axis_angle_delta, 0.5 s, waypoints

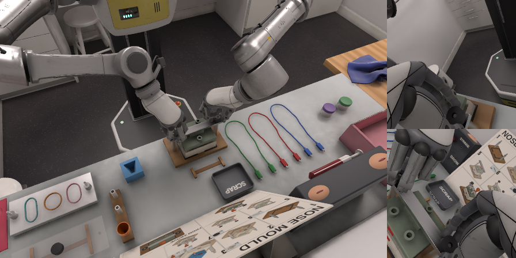R 591 -71 114, -1 -1 -100, 92 40 -1, 21, tips 15 31 134, 26 68 135, 7 70 135, -11 43 67. L 592 77 114, 0 1 -100, 65 76 1, 21, tips 15 -31 134, 26 -69 135, 6 -68 135, -11 -44 66. Base. Camera 1002 -201 716, -53 26 -81, 42 91 1

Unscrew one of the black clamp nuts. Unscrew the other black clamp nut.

right position: 0.2 -0.1 0.1; rotation: 0.02 0.00 1.00 50.1; gripper: 0.6; thumb: 0.0 1.3 -0.3; index: -0.1 -0.7 -0.2; middle: 0.0 -0.6 -0.2; ring: 0.0 0.1 -0.6
left position: 0.0 0.1 0.0; rotation: -0.01 -0.01 1.00 49.4; gripper: 0.6; thumb: 0.1 -1.5 -0.4; index: -0.1 0.6 -0.1; middle: 0.0 0.6 -0.2; ring: 0.0 -0.1 -0.5
base: 0.0 0.0 0.0
